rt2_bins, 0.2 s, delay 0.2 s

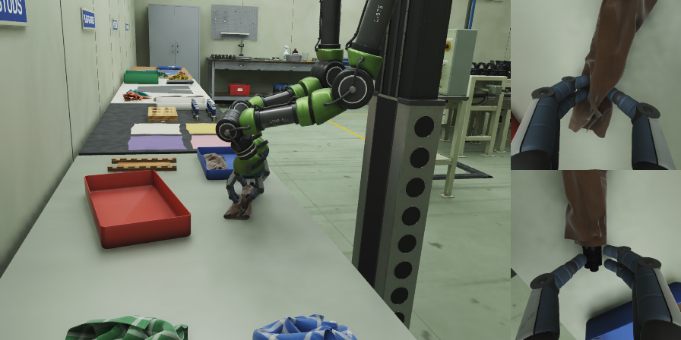R 332 -127 849, 14 13 -98, 93 -35 9, 24, tips 0 -22 146, 12 19 146, -12 19 147. L 387 19 850, 10 -21 -97, -97 21 -15, 19, tips 0 18 145, 12 -18 146, -12 -18 147. Base. Camera 637 1257 1316, -22 -93 -29, -98 21 4

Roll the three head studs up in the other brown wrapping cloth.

0 128 128 128 128 128 128 207 128 128 128 128 128 128 128 128 128 128 128 128 128 128 128 215 128 129 129 128 128 128 128 128 128 128 128 128
